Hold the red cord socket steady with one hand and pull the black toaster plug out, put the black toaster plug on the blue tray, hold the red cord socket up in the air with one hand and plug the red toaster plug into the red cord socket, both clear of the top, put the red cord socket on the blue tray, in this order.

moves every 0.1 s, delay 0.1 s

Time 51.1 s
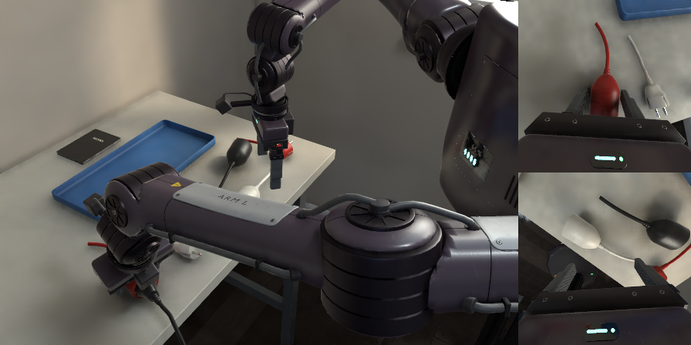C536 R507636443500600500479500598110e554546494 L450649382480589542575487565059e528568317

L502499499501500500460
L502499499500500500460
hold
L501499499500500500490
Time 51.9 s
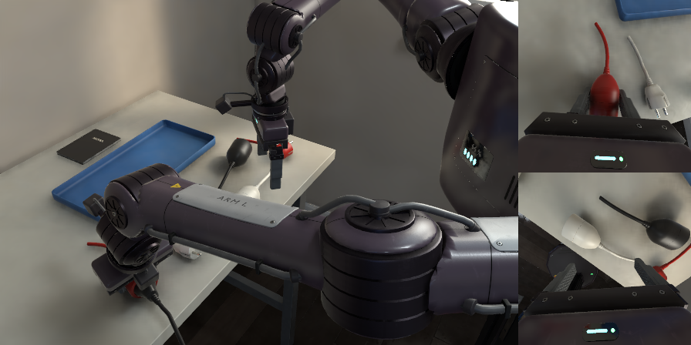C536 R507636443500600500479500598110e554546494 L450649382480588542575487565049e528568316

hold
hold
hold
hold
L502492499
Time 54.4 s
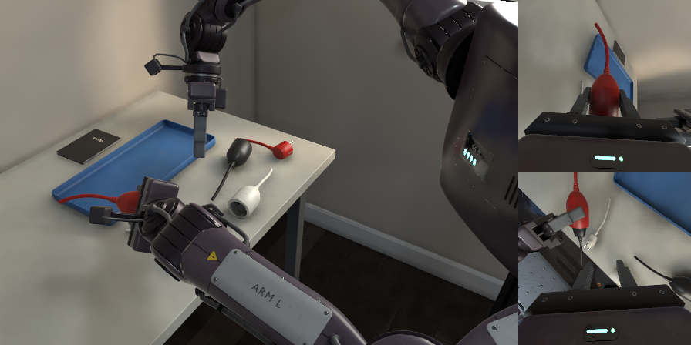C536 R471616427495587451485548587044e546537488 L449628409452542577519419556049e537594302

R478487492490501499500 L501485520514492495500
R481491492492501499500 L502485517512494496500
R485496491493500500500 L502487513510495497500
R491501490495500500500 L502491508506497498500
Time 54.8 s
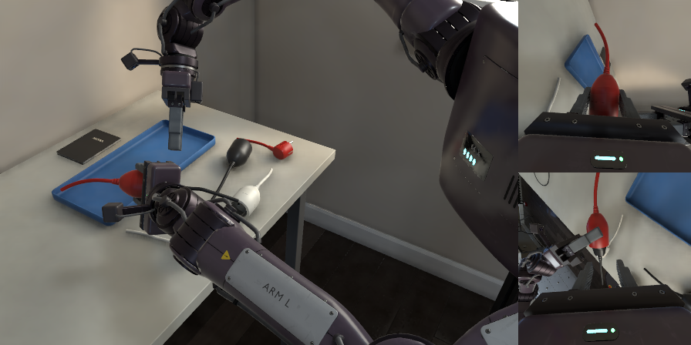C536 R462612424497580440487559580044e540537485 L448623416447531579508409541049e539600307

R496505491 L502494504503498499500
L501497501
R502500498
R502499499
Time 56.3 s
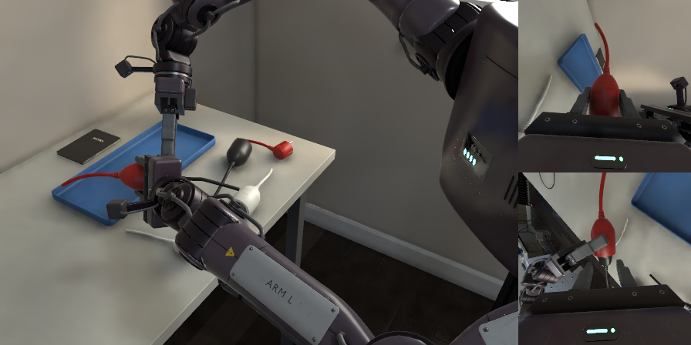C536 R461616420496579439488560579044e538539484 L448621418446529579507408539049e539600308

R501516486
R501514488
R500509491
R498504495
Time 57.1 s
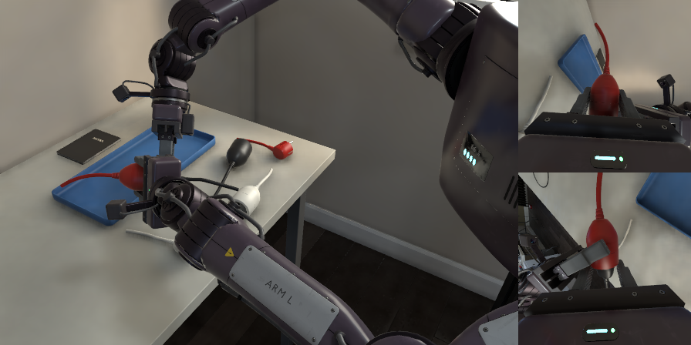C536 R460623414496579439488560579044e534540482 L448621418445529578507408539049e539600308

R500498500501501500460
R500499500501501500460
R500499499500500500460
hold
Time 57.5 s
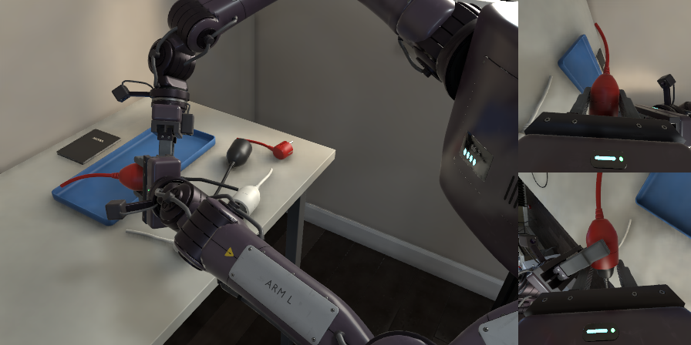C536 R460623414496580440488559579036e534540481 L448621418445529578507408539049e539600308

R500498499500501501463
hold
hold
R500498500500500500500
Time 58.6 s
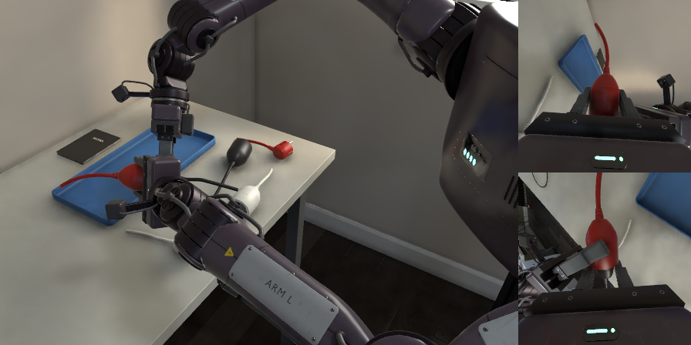C536 R460623414495580440488559580036e534540481 L448621418445529579507408539049e539600308

R507500504500498501500
R508501505500495501500 L498499498
R507500497500500499500
R507498489500506497500
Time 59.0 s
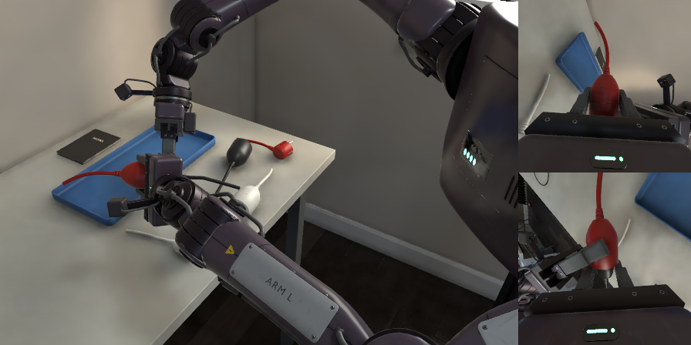C536 R461623415494580440489559580036e535540482 L448621418447529579507408539049e539600308

R507499496500501499500
R507501506500493501500
R507500501500497499500
R507498491500505497500
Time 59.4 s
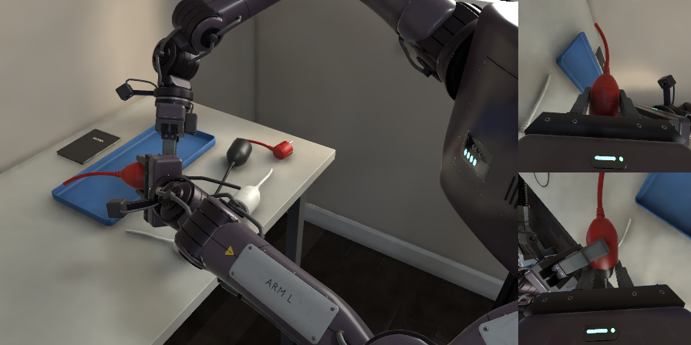C536 R461623415493580440489559580036e536540483 L449621418447529579507408539049e539600308

R507499496500500499500
R508501506500492501500
R507501501500497499500
R507499491499505497500
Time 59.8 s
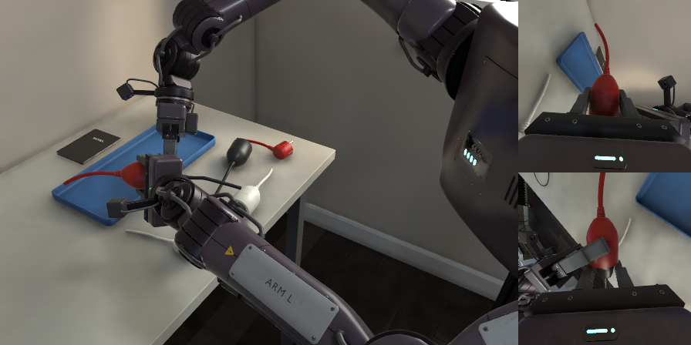C536 R461623415493580440488559580036e536540483 L449621418447529579507408539049e539600308

R507499496500500498500
R508501506500493500500
R508500500500498499500
R508499491500505497500
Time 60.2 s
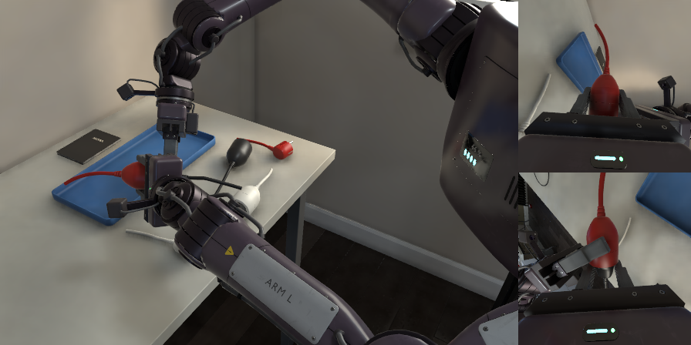C536 R461623414493580440489559580036e536541483 L449621418447529579507408539049e539600308

R508499497500500498500
R508502506500492500500
R508501501500497499500
R508499491500505497500
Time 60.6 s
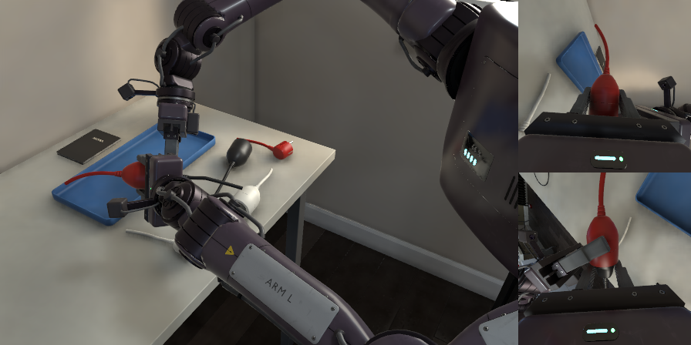C536 R462623415494580440487559580036e537541483 L449622419447529579507408539049e539600308

R508499497500500498500
R508502506500492500500
R508501500500497499500
R508499491500505497500
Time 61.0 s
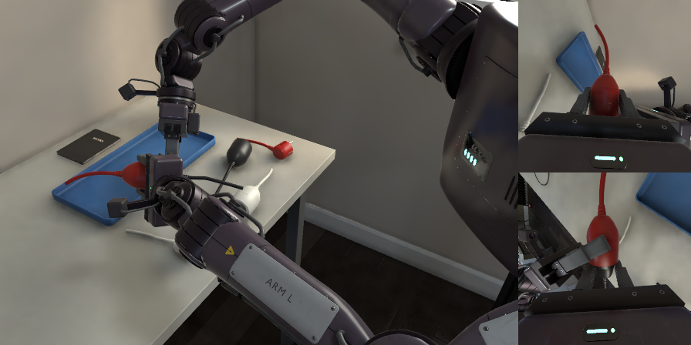C536 R462623415494580440487559579036e537541484 L449622419447530579507408539049e539600308

R509500497500500498500
R508501507500493500500
R506500501500498499500
R506499491500506497500
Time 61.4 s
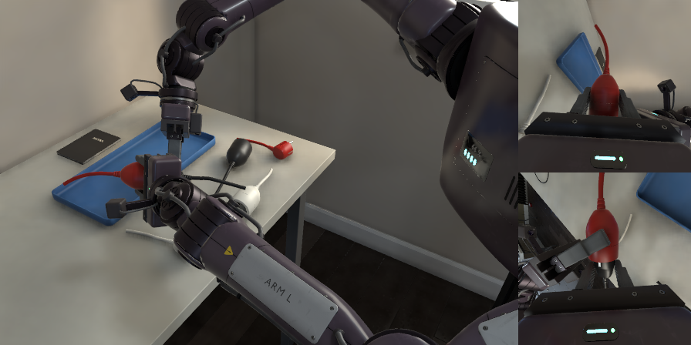C536 R463623414494580440489560580036e537541484 L448621418446529579507408539049e539600309

R507499493500503498500
R507499501500497501500
R506500504
R505500502500499500500
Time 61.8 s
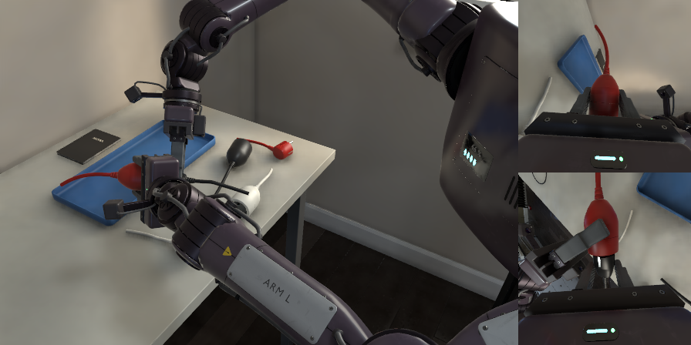C536 R465624414495580440488559580036e538541485 L447621418446529579507408539049e539600309

R504499500
hold
hold
hold
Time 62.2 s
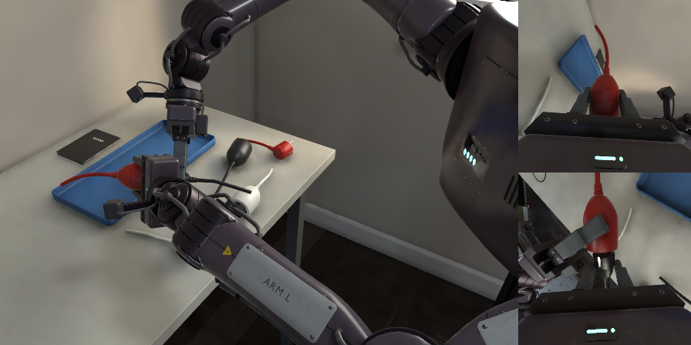C536 R466624414495580440488559580036e539541485 L447621418446529579507408539049e539600309

R508499500
R516499501
R520499502
R520498503501499501500
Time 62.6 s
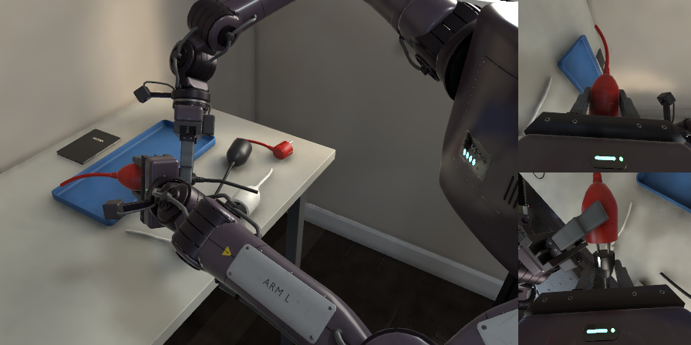C536 R472624415495580440488559580036e543544489 L447621418446529579507408539049e539600309

R514499509504497501500
R506501515506496501500
R498502522509494502500
R492503529512492503500
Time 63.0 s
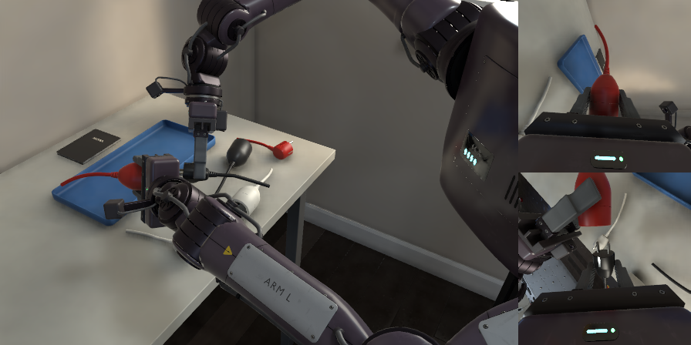C536 R474624422496584446482552583036e545542489 L447621418446529579507408539049e539600309

R488504532514490504500
R485505534514489505500
R483505535514489505500
R483505535514489504500
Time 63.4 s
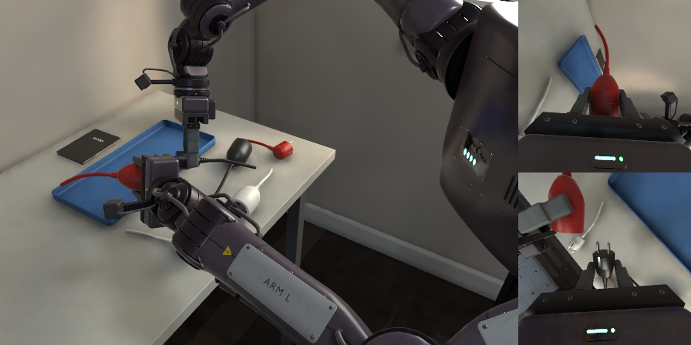C536 R467627437498593464465533588036e539534482 L447621418446529579507408539049e539600309

R482506534514489504500
R482507534514489505500
R483507534514488506500
R483508533514488505500
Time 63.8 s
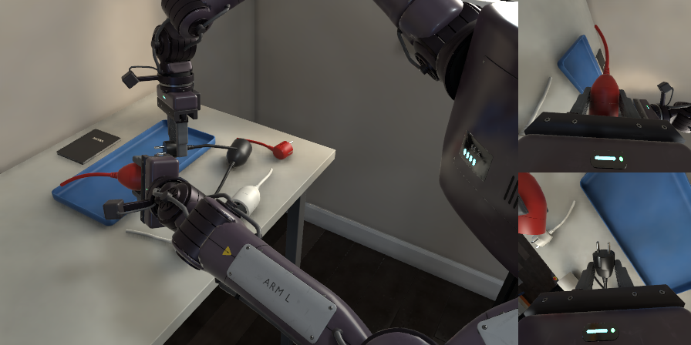C536 R458630452495599483448512584036e532529474 L447621418446529579507408539049e539600309

R484510532513488505500
R485511531512488505500
R488511527511489505500
R492512522509492504500
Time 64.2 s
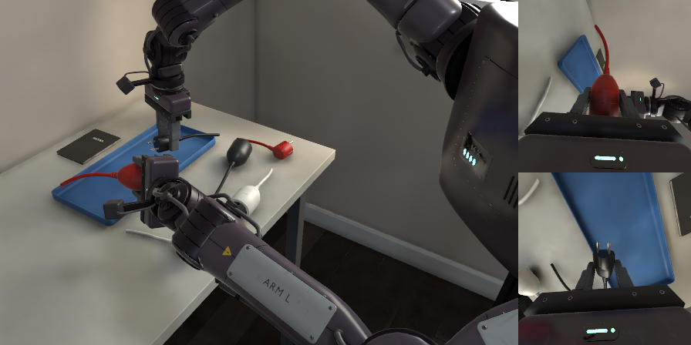C536 R451636466490600500433493574036e527529468 L447621418446529579507408539049e539600309

R496513514506495503500
R498515507503497502500
R500518502
R501519500
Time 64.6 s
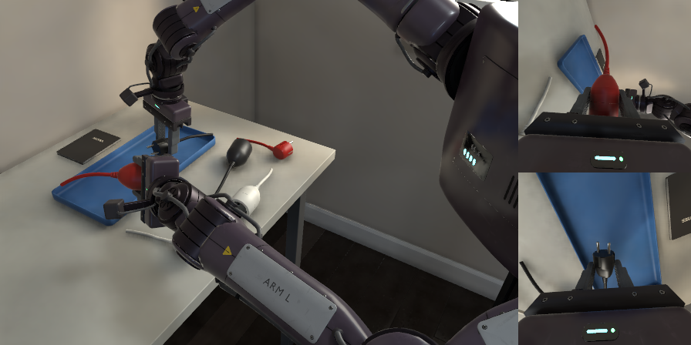C536 R449644470487599505429487570036e524533468 L447621418446529579507408539049e539600308

R502516500
R502511499500500501500
R502505499
hold
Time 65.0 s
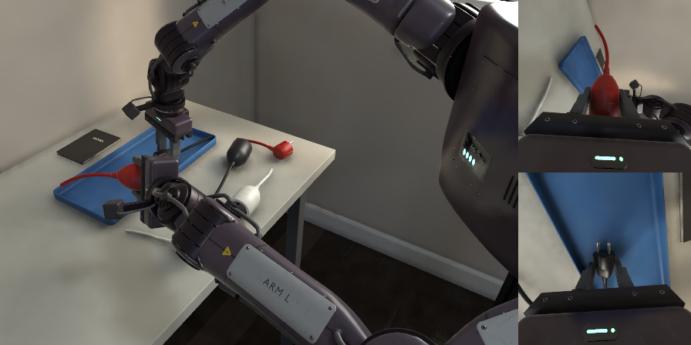C536 R449649470486599505429487570036e523536468 L447621418446529579507408539049e539600308

hold
hold
R502499499500500500510
R502499499500500500509
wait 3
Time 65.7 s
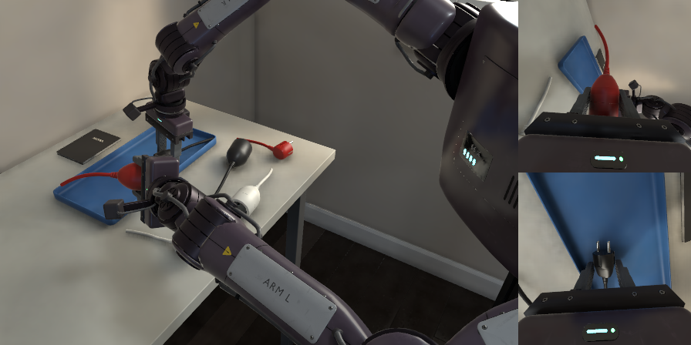C536 R449649470487599505429487570046e523536468 L447621418446529579507408539049e539600309

hold
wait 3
R502491499
R503482498
R504473498
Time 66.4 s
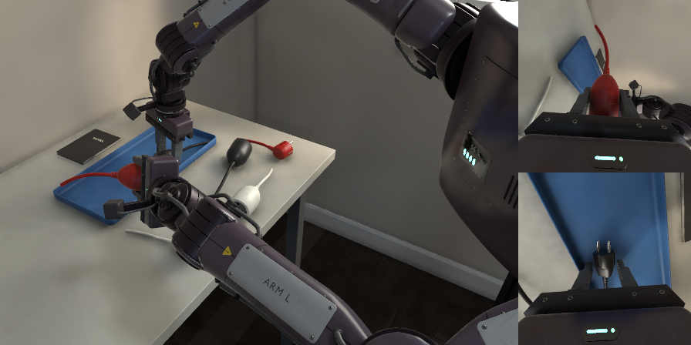C536 R449647470486599505429487570045e524534468 L447621418446529579507408539049e539600309

R506468498
R508470498
R512475498498501499500
R521483499
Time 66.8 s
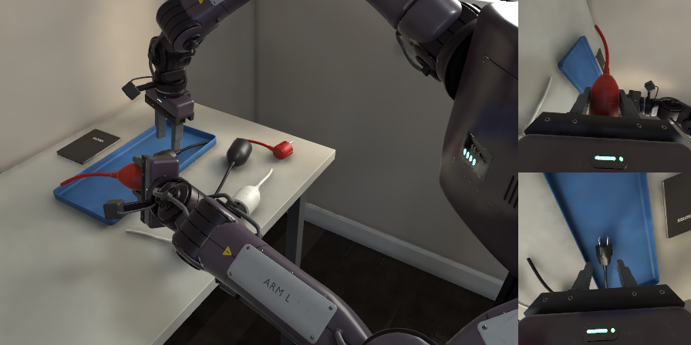C536 R452635469486599505430487570045e530527471 L447621418446529579507408539049e539600308

R532490501499502500500
R544494501501502501500
R552497500504501502500
R555501499508501502500
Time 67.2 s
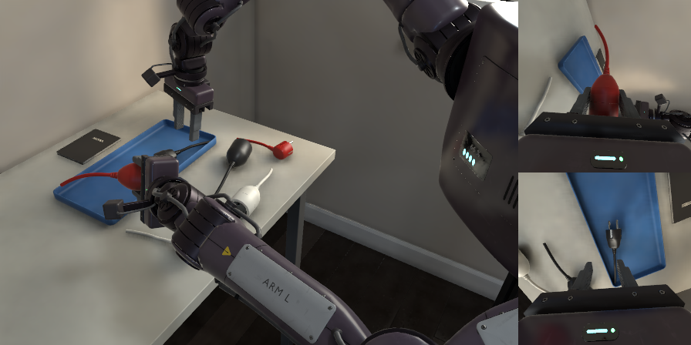C536 R467631470486599505431487572045e545525481 L447621418446529579507408539049e539600309

R555503499510500502500e531494512
R555504500511500503500e528490506
R555504501512500503500e524488502
R554506502512500503500e516488497
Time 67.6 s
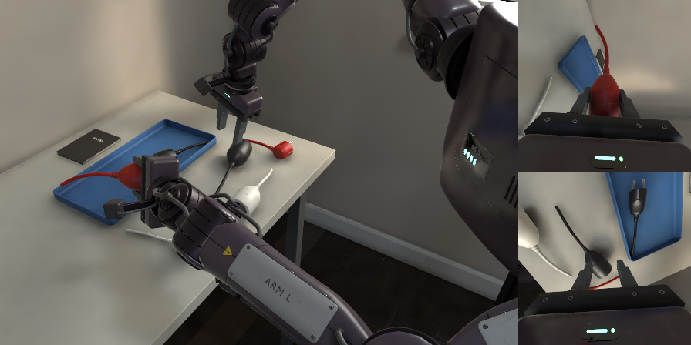C536 R494633470480596522433471568045e559521485 L447621418446529579507408539049e539600309

R552509502512500503500
R545510503511499503500
R535510503510499502500 L501499499
R522511503506500501500
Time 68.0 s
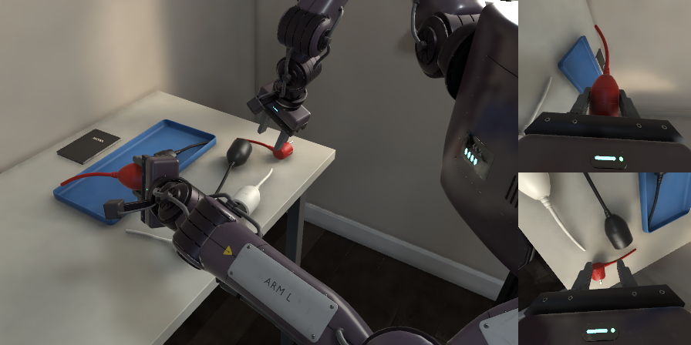C536 R513637472475590537434457561045e561518484 L447621418446529579507408539049e539600309

R511510503503500501500
R505505502
R503501500
hold
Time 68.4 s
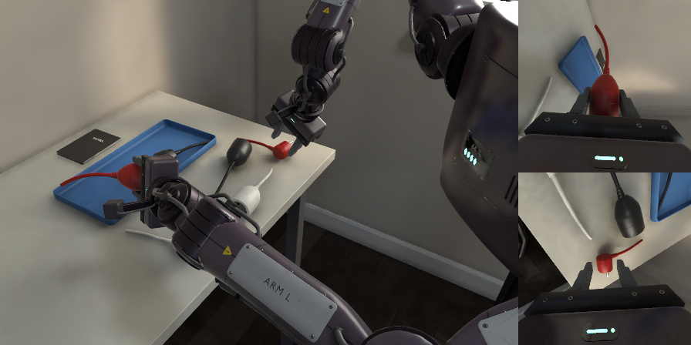C536 R515640473475588539434454560045e559520484 L447621418446529579507408539049e539600309

hold
hold
hold
R500499500
R500500499
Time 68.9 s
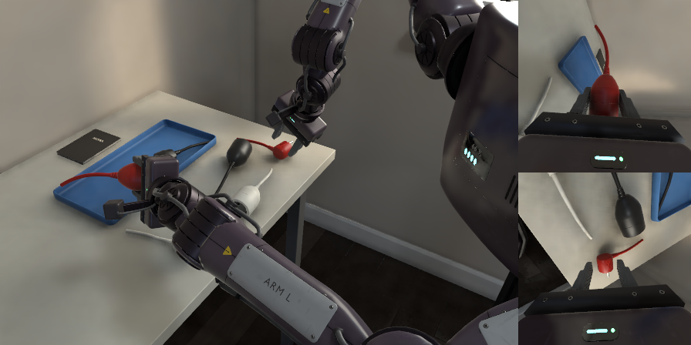C536 R515640473475589539434455560045e559520484 L447621418446529579507408539049e539600309

hold
hold
hold
R499503501
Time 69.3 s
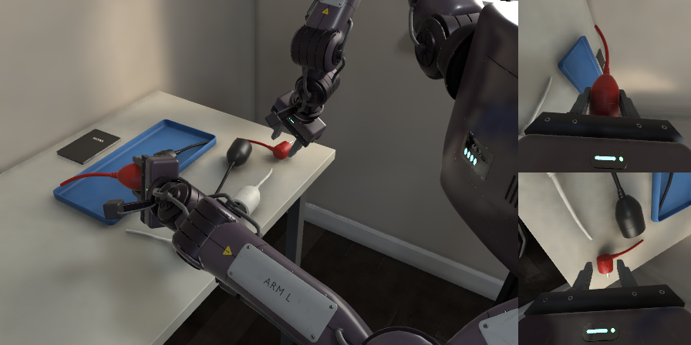C536 R515641472475589539434455560045e559520485 L447621418446529579507408539049e539600309

R498508503500500501500
R497513505
R496514507
R497512505
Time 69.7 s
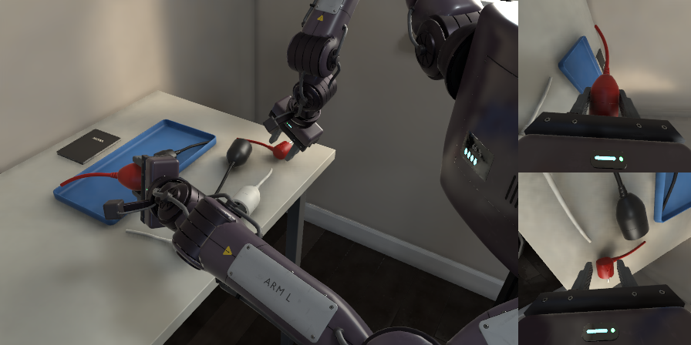C536 R513647475474588539435454560045e557525487 L447621418446529579507408539049e539600309

R498508503
R500504501
hold
R501500499
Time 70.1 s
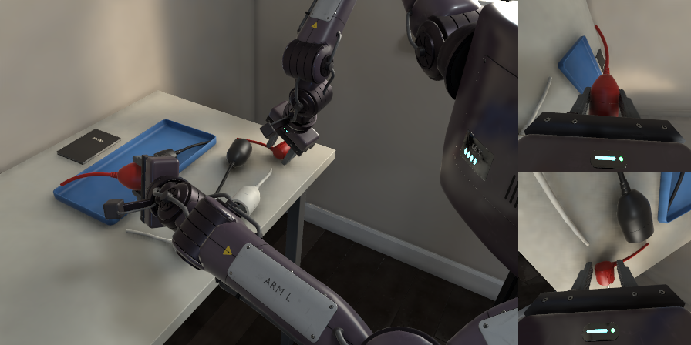C536 R512648476474588539435454560045e556527488 L447621418446529579507408539049e539600309

R501500499499500500460e498499498
R501500499499500500460
R501500499500500500460
hold
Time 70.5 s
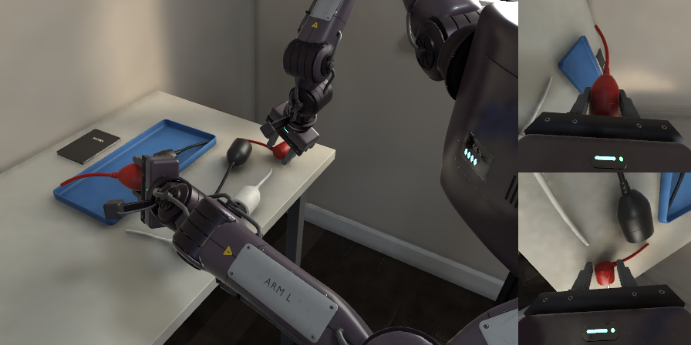C536 R512649476474589539435455560036e556526487 L447621418446529579507408539049e539600309

R501499500500500501462
hold
R501499500500500500500
hold
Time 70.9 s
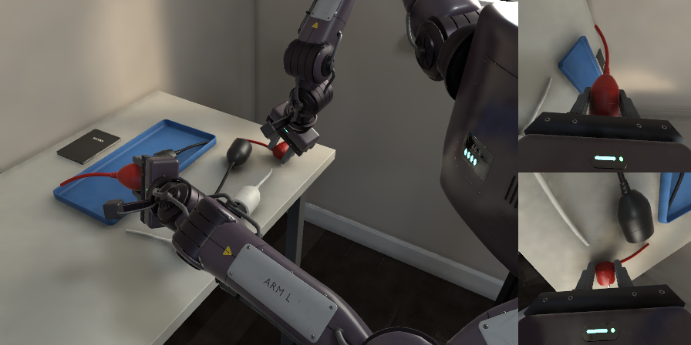C536 R512649476474589538435454561036e556526487 L447621418446529579507408539049e539600309

hold
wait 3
R501492499
R501485499
R501481499
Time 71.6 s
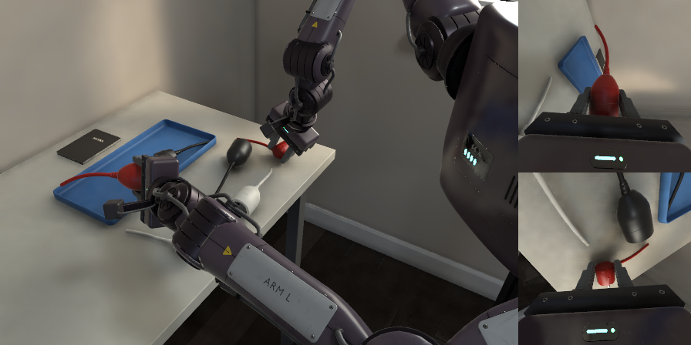C536 R512647476474589538435455561036e557524486 L447621418446529579507408539049e539600309

R498480498499499501500 L502498498501500500500
R489480493496496502500 L501498498503500498500
R480480488493493503500 L501497497505501496500
R470480482490490505500 L502497496506501495500
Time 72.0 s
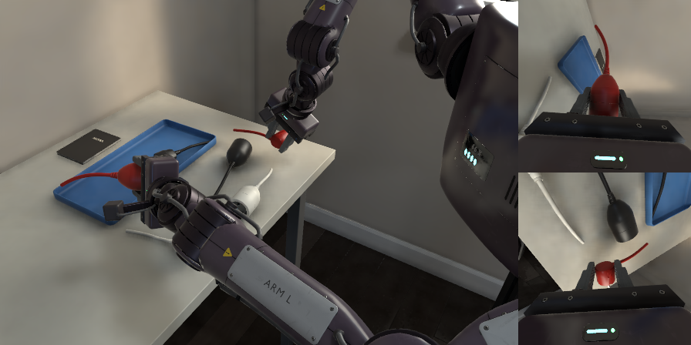C536 R507637473470590531432456559036e565517484 L447621417447528580504406535049e539600308

R464479476487486507500e520495501 L502496494508500493500
R463478472485484508500e519499503 L501495494509500492500
R463477470484484509500e515505505 L501494494510501491500
R465478467484483509500 L501495494510502490500
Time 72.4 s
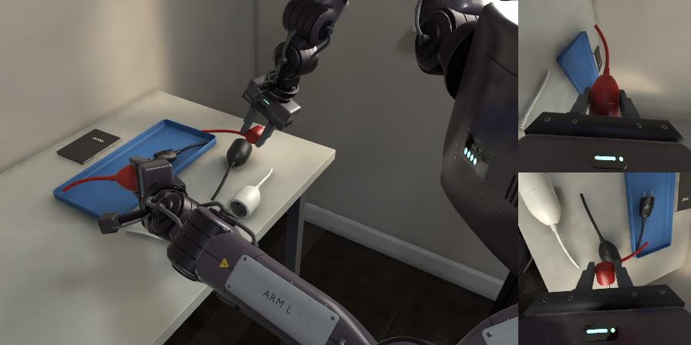C536 R491628461456590503424461552035e573516485 L447619415451523584493403522049e540602308

R467478466485482510500 L501495494510501490500
R470477464485483511500 L501495494510501489500
R473476463485483511500 L501495494510501488500
R476475462486482511500 L501495494510502488500
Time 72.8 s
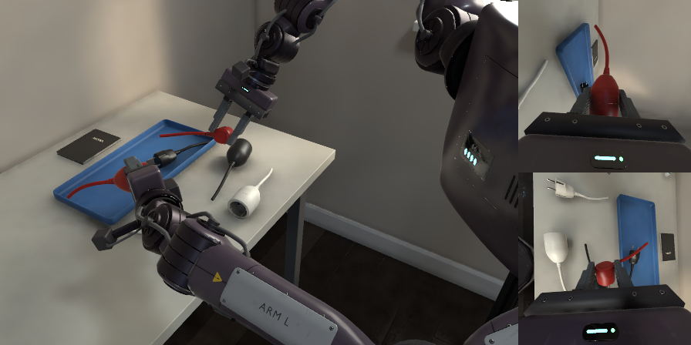C536 R479620448448581475418460542035e575523489 L447618413455518587479403509049e541603308

R478474461486482512500 L502495495510502488500
R482474460486483513500 L501495495510502487500
R485474458486483513500 L501494495510502486500
R489473457486484513500 L501494495510502486500
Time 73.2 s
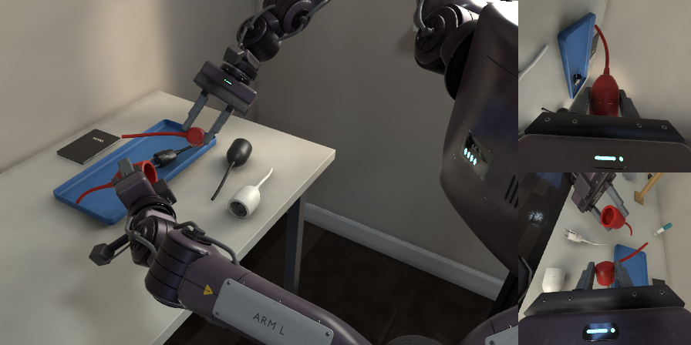C536 R470609430446563444416453529035e572533494 L447616411460513591460408495049e541604310

R492473457486484513500e483528508 L501495495509502485500
R496472456487484514500 L501495495509503485500
R500473455488485514500 L501494495509503485500
R503475458488487513500 L501495496508503485500
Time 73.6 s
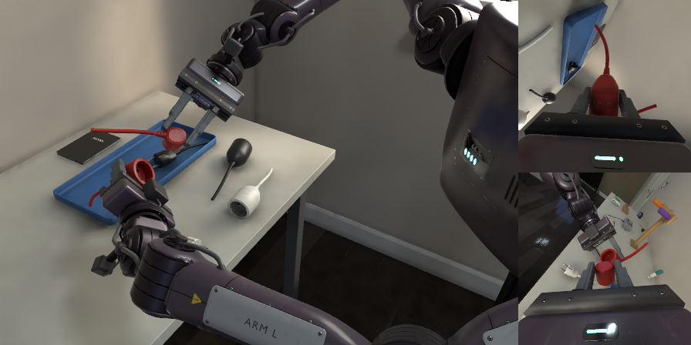C536 R466596409453536419422440518035e565545497 L447614409467507594438424484049e540602312

R506479463490488512500 L501495496507502486500
R505485470492491510500 L502496498506502489500
R503492479494493507500 L502497498505502492500
R498502490 L502498498502501495500
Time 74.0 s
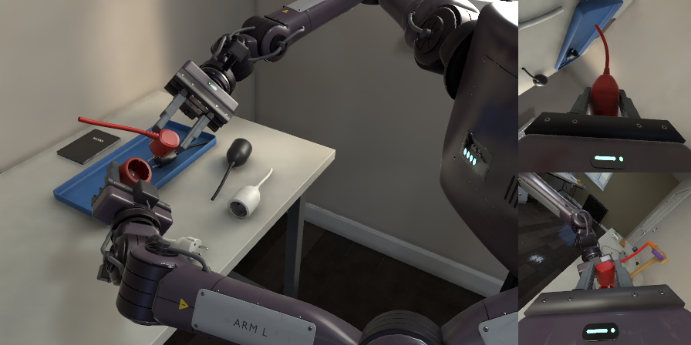C536 R468590396461519410429432516035e560559498 L447613408470504595426436479049e538600314

R493510499499499501500
R491511503
R493509503 L501499499501500500500
R497504501500500500500
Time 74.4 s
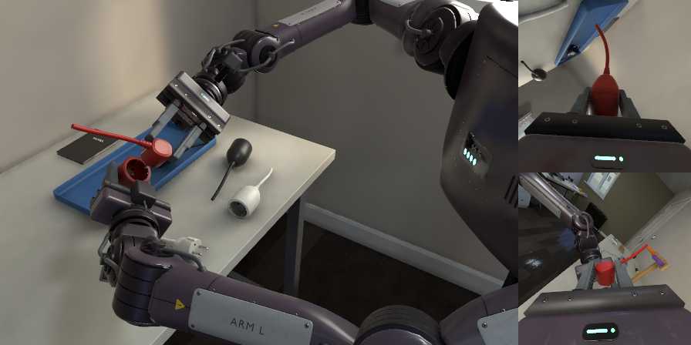C536 R464594396463517409429431516035e557567497 L447613408471504596424439479049e538599314

hold
hold
hold
R502499500
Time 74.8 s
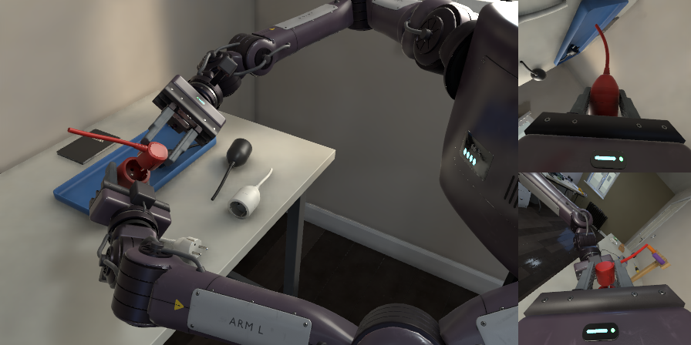C536 R463595396463517409429431516035e557568497 L446613408471503596423439479049e538599314

hold
R500502501501499501500
R497505502502498501500
R495508503503498500500
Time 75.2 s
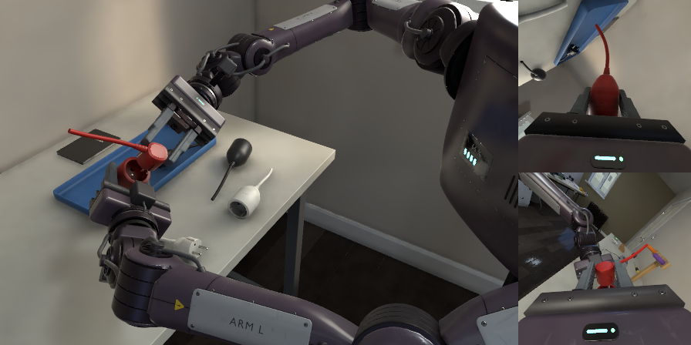C536 R462596397465518408430430513035e556569497 L446613408471503596423439479049e538599314

R493511504503498500500
R493510504502498500500
R494508503
R496505502
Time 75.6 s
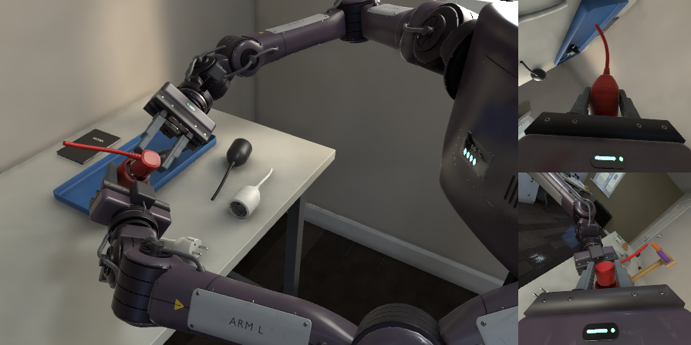C536 R459601398467521408429430510035e554575495 L446613408471503596423439479049e538599314

R497504502
R496504502
R496504502
R498503501
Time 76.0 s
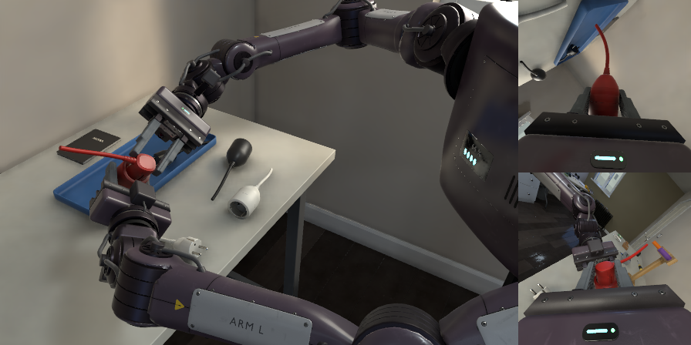C536 R457603399467520408429430510035e552577494 L446613408471503596423439479049e538599314

R499502501
hold
hold
R498504502
R495506503
